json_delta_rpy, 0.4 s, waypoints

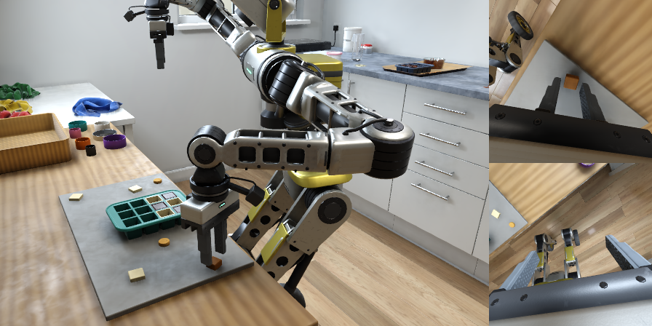R 353 -196 297, 0 0 -100, 0 -100 0, 110. L 258 455 41, -1 0 -100, 67 74 -1, 33. Base. Camera 298 1092 480, -14 -91 -38, -99 16 -1

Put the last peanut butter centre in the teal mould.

{"right": {"position": {"x": -0.1, "y": 0.0, "z": 0.1}}, "left": {"position": {"x": -0.3, "y": 0.0, "z": -9.6}, "rotation": {"roll": 0.2, "pitch": -0.1, "yaw": 0.0}}}
